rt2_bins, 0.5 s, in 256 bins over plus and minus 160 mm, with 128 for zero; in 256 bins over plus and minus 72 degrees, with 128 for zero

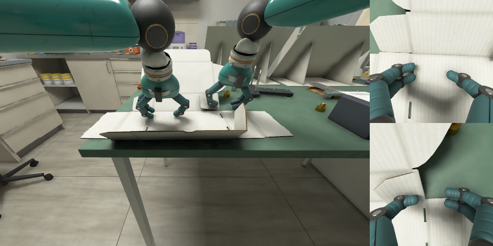R 613 -132 16, 30 6 -95, 1 -100 -6, 45, tips 0 -31 129, 12 31 131, -12 31 130. L 561 64 13, 44 5 -90, 2 -100 -5, 58, tips 0 37 135, 12 -38 139, -12 -38 138. Base. Head 0 32. Camera 196 0 203, 85 0 -52, 0 -100 0

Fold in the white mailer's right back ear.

0 88 113 148 132 119 127 163 128 128 128 128 128 128 128 128 128 128 128 127 128 128 128 117 128 127 129 128 128 128 128 128 128 128 128 128 128 128
